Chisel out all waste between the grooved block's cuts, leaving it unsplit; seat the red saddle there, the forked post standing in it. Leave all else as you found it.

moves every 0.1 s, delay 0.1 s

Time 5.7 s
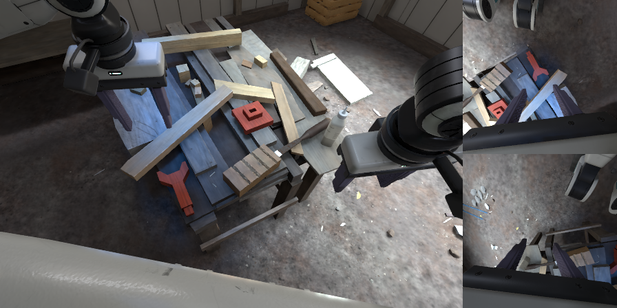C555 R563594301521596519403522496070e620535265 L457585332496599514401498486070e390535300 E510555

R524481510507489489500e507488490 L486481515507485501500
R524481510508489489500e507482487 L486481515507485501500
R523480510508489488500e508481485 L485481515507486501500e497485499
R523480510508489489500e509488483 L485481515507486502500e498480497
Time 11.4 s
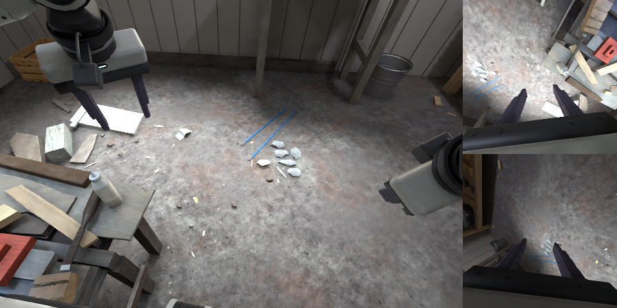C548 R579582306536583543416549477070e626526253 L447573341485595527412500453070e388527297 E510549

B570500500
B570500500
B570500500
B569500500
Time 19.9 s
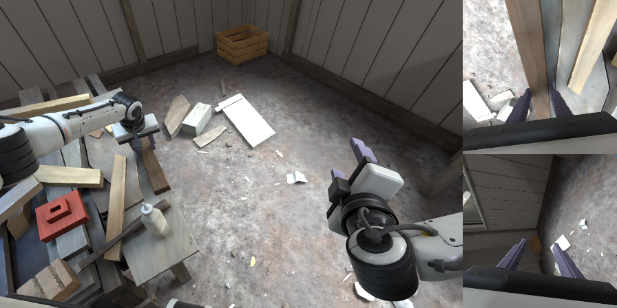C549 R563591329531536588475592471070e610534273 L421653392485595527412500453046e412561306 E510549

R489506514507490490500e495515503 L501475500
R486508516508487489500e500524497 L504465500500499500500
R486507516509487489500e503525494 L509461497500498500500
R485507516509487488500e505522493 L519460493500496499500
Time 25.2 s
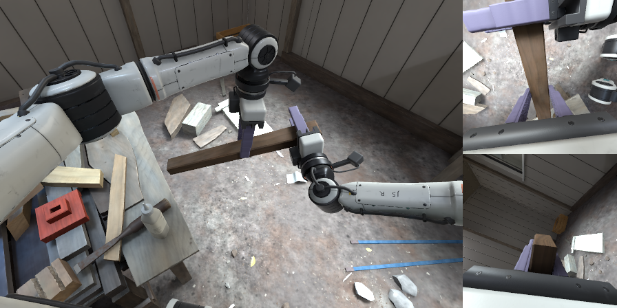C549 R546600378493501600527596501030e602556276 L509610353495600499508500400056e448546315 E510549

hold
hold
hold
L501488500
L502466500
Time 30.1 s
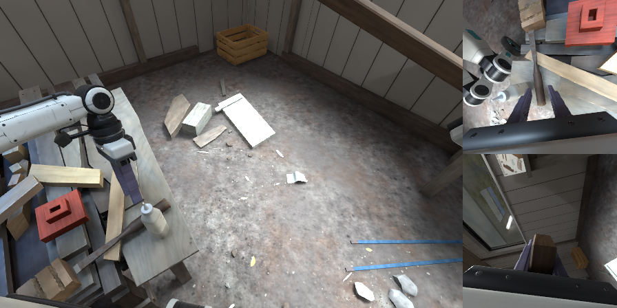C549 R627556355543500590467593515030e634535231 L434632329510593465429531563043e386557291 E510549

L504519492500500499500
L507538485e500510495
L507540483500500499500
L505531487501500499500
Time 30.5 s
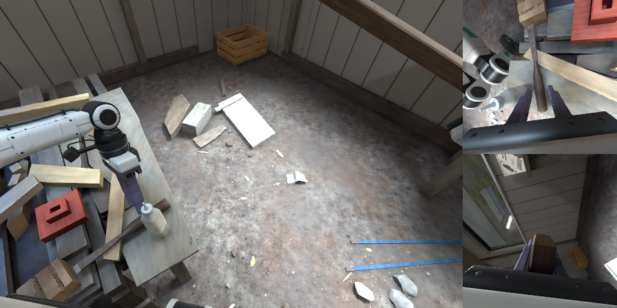C549 R627556355542500591467593515030e634535231 L435641326511593464429532563043e387559290 E510549

L503524490
L502518493
L502515495
L502515495
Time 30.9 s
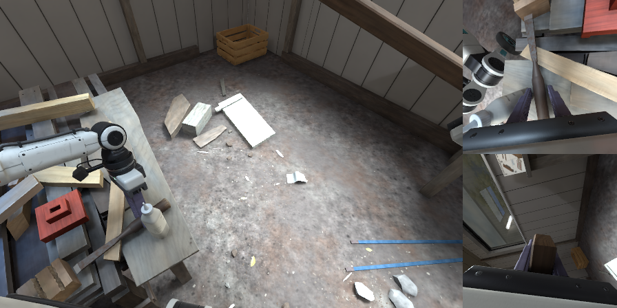C549 R627556355542500591467593515030e634535231 L437652321511593465430532563043e387563288 E510549

L502509497
L501507497500500500460
R500500500500500503500 L501507497499501499460
L501506497499501499460
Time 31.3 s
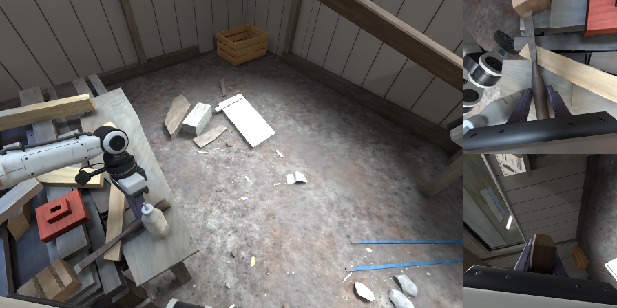C548 R627556355542500591467593515030e634535231 L437654321511594466429531563042e387564288 E510549

hold
L502505496499500499490
L502505496499500499490
L502505496499500499490
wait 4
L500490502
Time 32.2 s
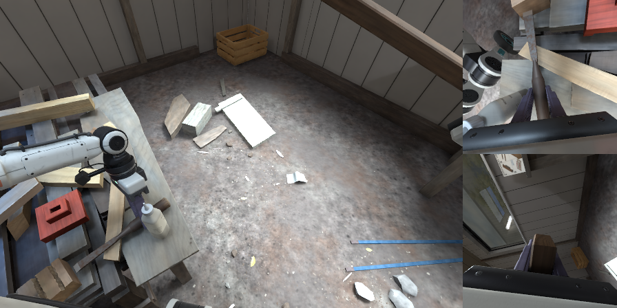C549 R627556355542501591466593515030e634535231 L437655321511594466429531564032e387564288 E510549

L498474508
L495462514
L495459515
L496457518502500498500
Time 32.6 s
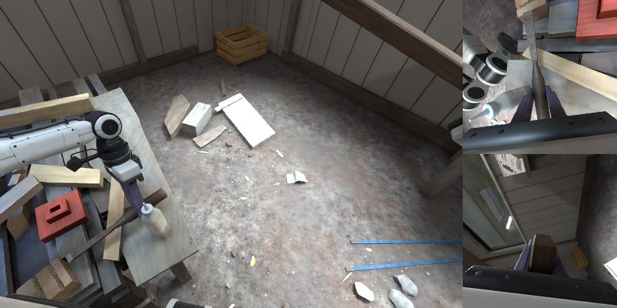C549 R627556355543501591466593515030e634535231 L436643324512593466430532563032e386561288 E510549

L498454521505499496500
L499453522507499495500e491480498
L501452524509498495500e491479498
L504451525511498493500
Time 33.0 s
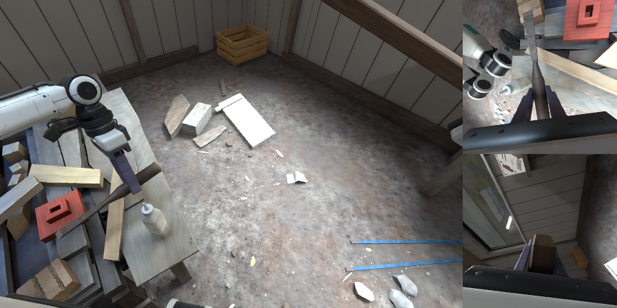C549 R627556355542501591466593515030e634535231 L435624334517595474431531565032e383554289 E510549

L509452525512498492500
L515457525513497491500
L522463523515497490500
L527470521516497489500
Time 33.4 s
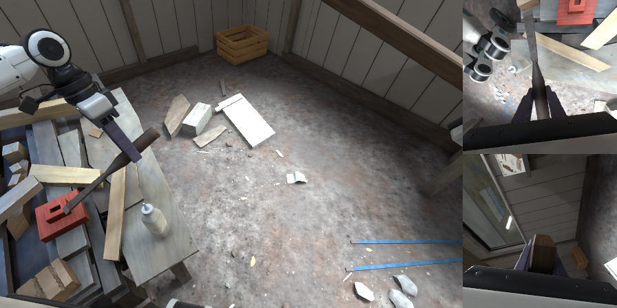C549 R627556355543501591466593515030e634535231 L439606343528595490431527567032e380547287 E510549

L529476518515497489500
L531479517515497490500
L531479516516497490500
L531478516516498489500
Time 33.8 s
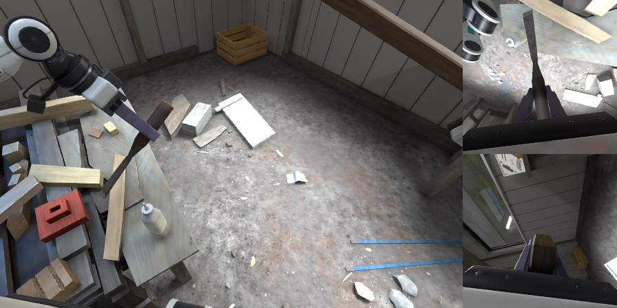C549 R627556355542501591466593515030e634535231 L452595352542590513432522570032e378546284 E510549

L531478516516497489500
L531478516516497489500
L531477516516497489500
L530477516516497490500
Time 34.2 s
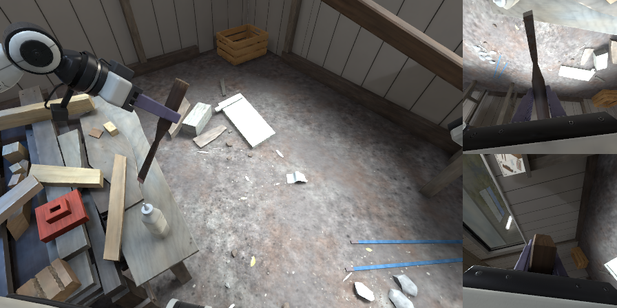C549 R627556355543501591466593515030e634535231 L465586358555576535432516572032e376547282 E510549

L530477515516497490500e503503503
L530476515516498489500
L530476514516498489500
L530477514515497490500
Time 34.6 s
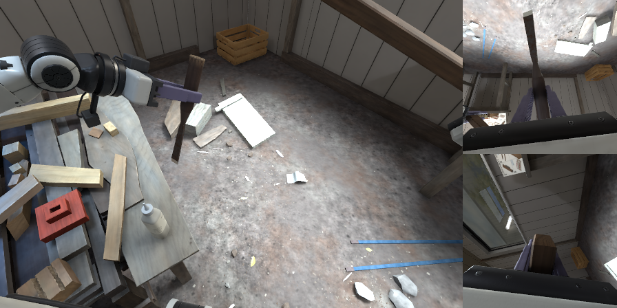C549 R627556355543501591466593515030e634535231 L480574366564553555431509572032e378549283 E510549

L530476514516497490500
L529475514516497489500
L529475513516497489500
L529475514516497490500
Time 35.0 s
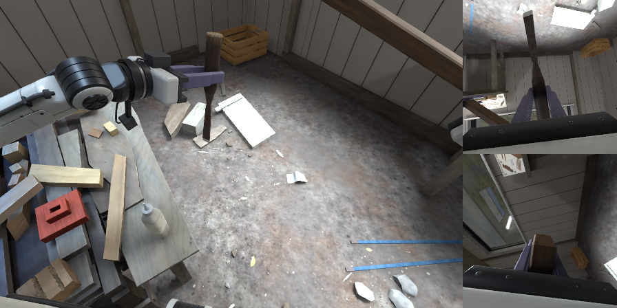C549 R627556355542501591466593515030e634535231 L494564372568528568429504570032e384558287 E510549

L526477513515497490500
L515486507509498494500
L504495502
hold
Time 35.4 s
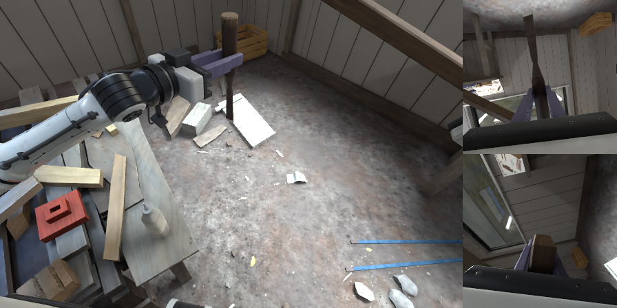C549 R627556355542501591466593515030e634535231 L502556376568509573427500568032e394571290 E510549

hold
hold
B500500503
B500500509
L500499500501500499500 B500500517
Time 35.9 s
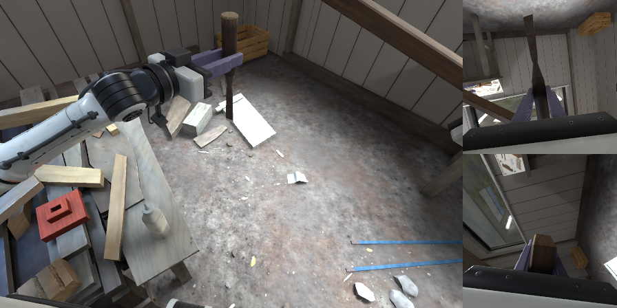C549 R627556355542501591466593515030e634535230 L502557376568509573427500568032e395571290 E510549

B500500524
R499499501 L499500500 B500500531
B501500538
B501500544
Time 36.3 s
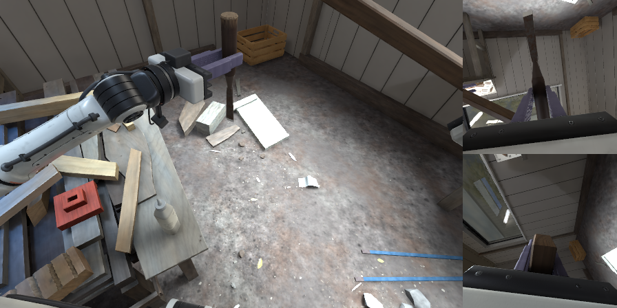C549 R627556355542501591466593515030e634535229 L502557376568508573427500568032e396572291 E510549

R499499500 L499499500 B500500549
B500500555
B501500560
R499499500 B501500565
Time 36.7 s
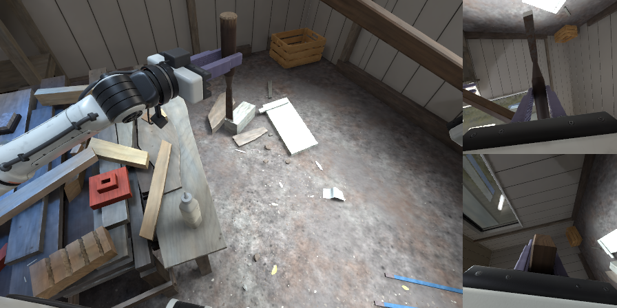C549 R627556355543501590466593515030e634535228 L502557376568508573427500568032e396572292 E510549

B500500569
R499498500 L499499499500499500500 B500500573
R499499500501500502500 B501500576
B501500579
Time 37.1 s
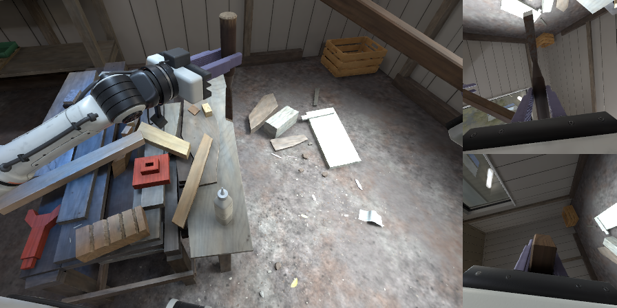C549 R626556355543501590466593515030e634535232 L502557376568508573426500568032e394572289 E510549

B501500581
B501500583
R500499499501499503500 B501500584
B500500584
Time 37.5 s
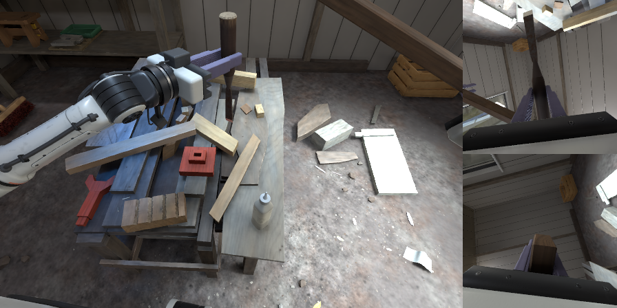C549 R626556356543500590467593516030e634535232 L502557376567509573426500568032e394572289 E510549

R500498499501500502500 B500500584
B501500583
B501500582
L500499500 B501500579
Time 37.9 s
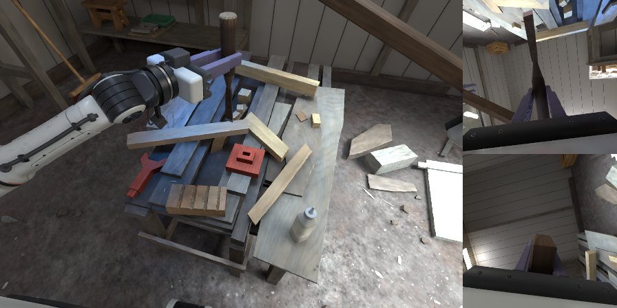C549 R626556355542499591467593516030e634535227 L502557376567509573426500568032e397572292 E510549

R500499499 B501500577
B501500574
R500499499501500502500 B500500570
B500500566
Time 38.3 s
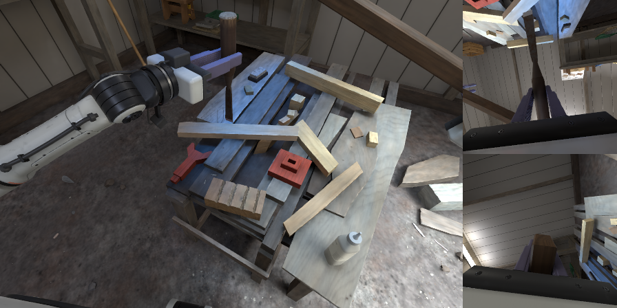C549 R626556355543499590467593516030e634535228 L502557376567509573426500568032e396572292 E510549

B501500561
B501500556
L501499500 B500500550
B500500545
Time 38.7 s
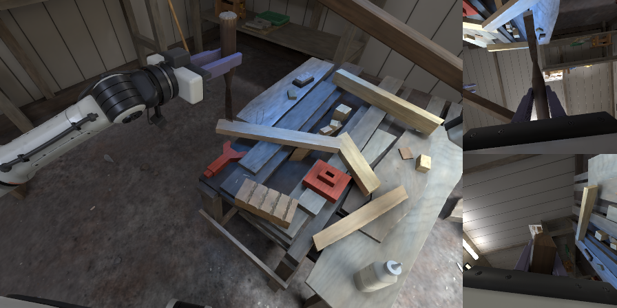C549 R626556355543499590467593517030e634535232 L502557376567509573426500568032e394572289 E510549

R501499499 B501500539
B501500532
B500500525
R500499499500500503500 L501499499 B500500518
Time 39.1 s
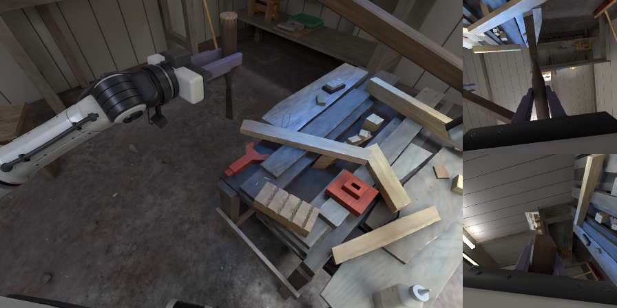C549 R627556355543499590467593517030e634535230 L502557376567508573426500568032e395572290 E510549

R500499499499500503500 B500500511
R501499499 L501499500500501500500 B499500504
L501499500 B492500498
B478501493
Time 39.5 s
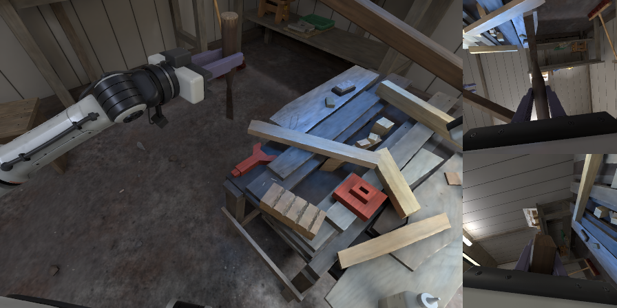C549 R627556355543500590467593516030e634535232 L502557376568509573427500568032e395572290 E510549

B463501488
R499497498 B451501483
B444501481
B442501480
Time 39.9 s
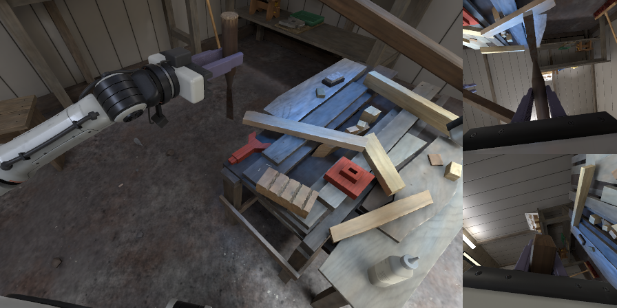C549 R627556355543500590467593516030e634535235 L502557376568509573427500568032e394571292 E510549

R499498500500500503500 B446501482
R500499500 B454500484
B465500488
B479500492
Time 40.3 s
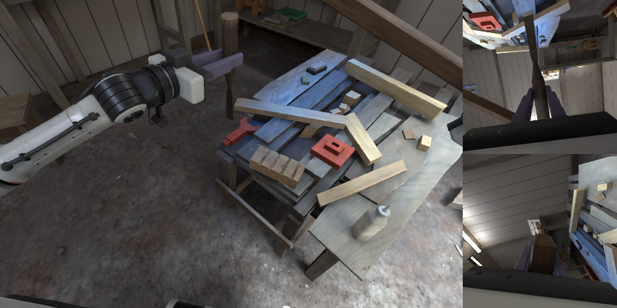C548 R627556355543500590466593516030e634535234 L503557376568509573427500568032e395572291 E510549

hold
hold
hold
hold
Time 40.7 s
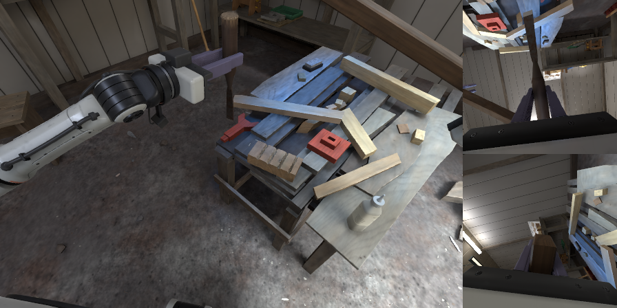C549 R627556355543500590466593515030e634535231 L503557376568509573427500568032e395571290 E510549

hold
hold
L520512502500501500500
L539524505500503500500
L548530507500503500500
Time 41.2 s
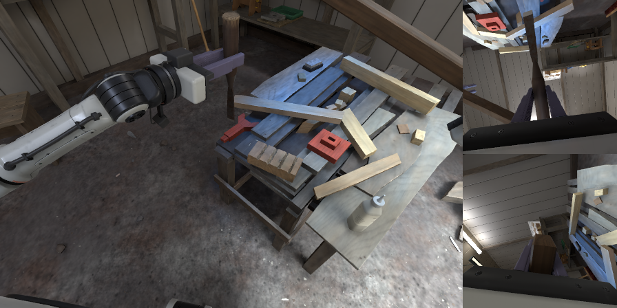C549 R627556355543500590466593516030e634535231 L506559377568509572427500569032e397573291 E510549

R497498501500500502500 L547529506500503500500
R484498504498502498500 L547529505500503500500
R470498509496505493500 L544530505500504500500
R462497511495506491500 L535534504
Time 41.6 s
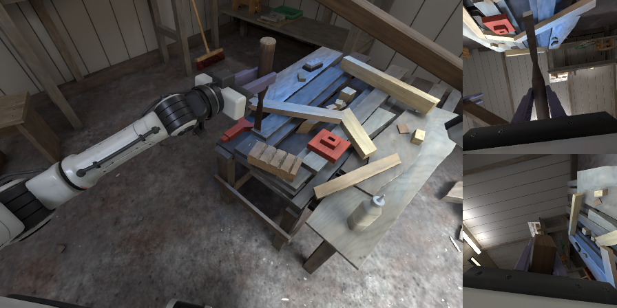C549 R626556355544501590467593515030e633535234 L523570379571509569430500572032e415582294 E510549

R464497510495505493500 L524538502500502500500
R478497506498502497500 L512540500
R492498502 L504537500
L501523499
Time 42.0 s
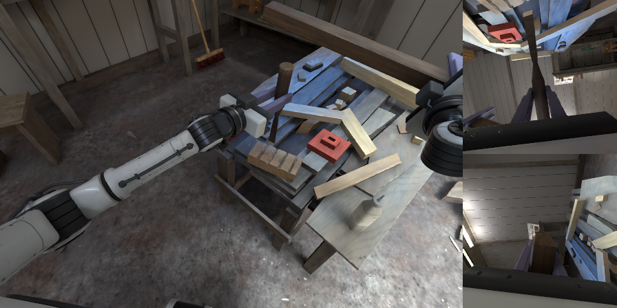C549 R611555360551501586483598509030e627535251 L537588381574509567433500574032e426588292 E510549

hold
hold
hold
hold
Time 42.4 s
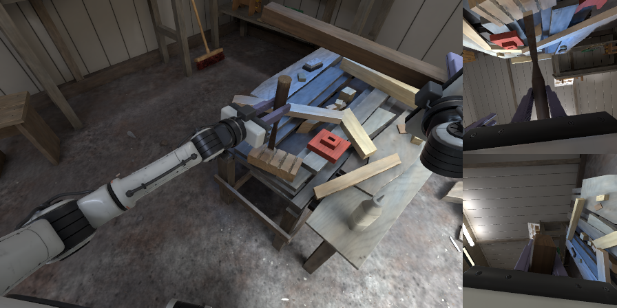C549 R611555360551501586483598509030e627535250 L537594380574509567433500574032e427591290 E510549

hold
R499499501 L500498501
hold
hold
hold
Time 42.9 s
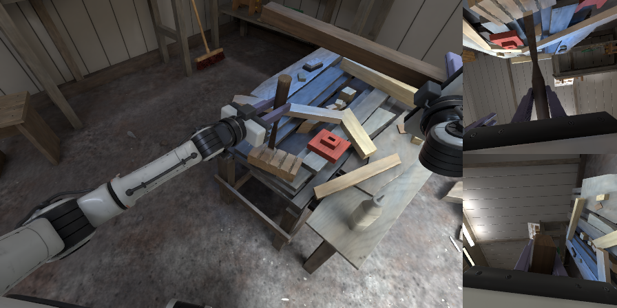C549 R611555360551500586483598509030e627535250 L537593381574509567433500574032e428590290 E510549

R499501503500498501500e500497500 L499503502
R497503507500496500500 L499508503
R498502505 L499510504
L499509504
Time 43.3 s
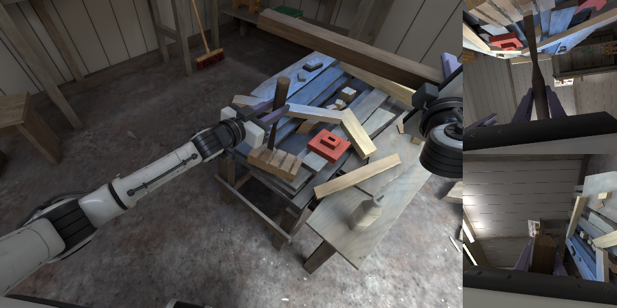C549 R610557362548500588485599508030e627535250 L537596382574509567433500574032e428591290 E510549

hold
L499502500
L499502500
hold
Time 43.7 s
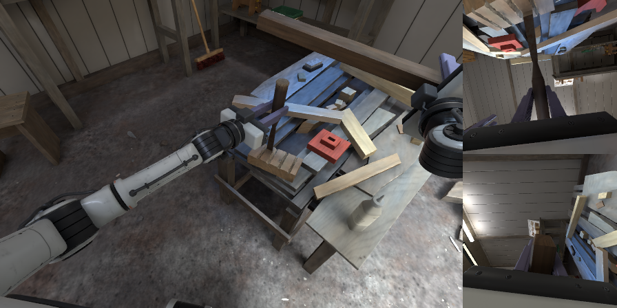C549 R610557362548500588485599508030e627535251 L537597383574509566433500574032e429591290 E510549

R500502500500499502500 L500502500499500501500
R499515500497498496500
R498529499494496490500 L499502500
R497537499494496490500
R499534499497498495500e497509505
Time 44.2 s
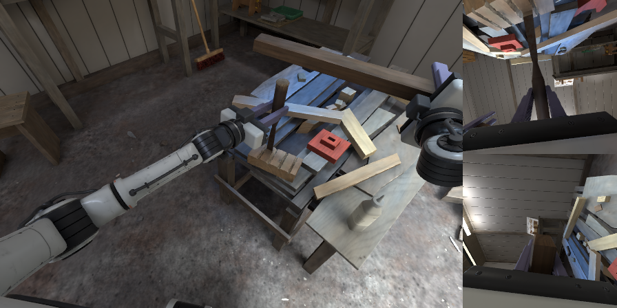C549 R609563362544500590495600503030e627537250 L537597383574509566433500575032e429591290 E510549

R499521500
R499507500499500502500
hold
R500500499498500499500
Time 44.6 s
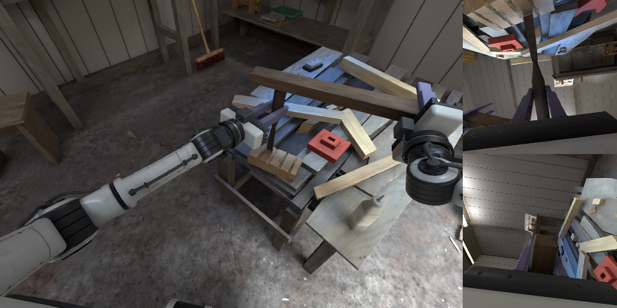C549 R609573362543500590499600500030e626539252 L537597383574509566433501574032e428591290 E510549

hold
R500500500
R500492501501500502500
R501451500507502515500
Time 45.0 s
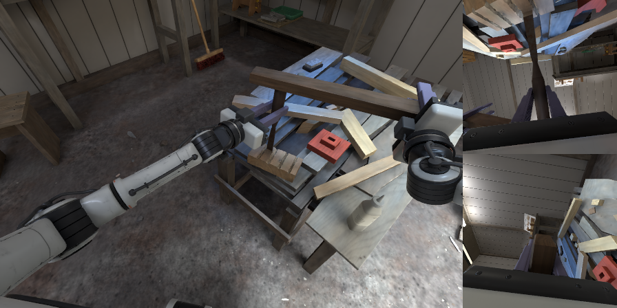C549 R609573362543501590499600499030e627539252 L537597383574509566433500575032e428591290 E510549

R502403500515505530500e507472487 Le499499501
R502382499518505538500e504464490
R501390499517504536500e500468496
R502428498511503525500e498480500
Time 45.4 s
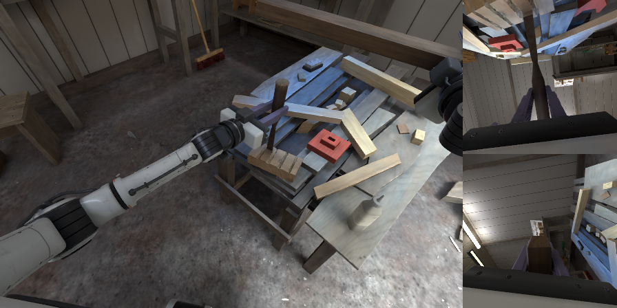C549 R610539362548500588468593518035e628529248 L537597383574509566433500575032e428590291 E510549

R500479499504501510500e499494501
R501563501491501484500e500516504
R500635503479500461500e495537516
R499670502472499451500e484551530
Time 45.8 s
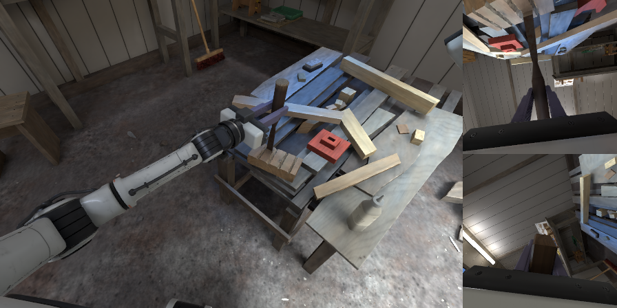C549 R610524361550501586453584527030e628527249 L537597383574509566433500574032e428591291 E510549

R498650499475499456500e474551537
R498538498494500490500e492513511
R500417498511500525500e517468477
R501341500523500544500e523447464
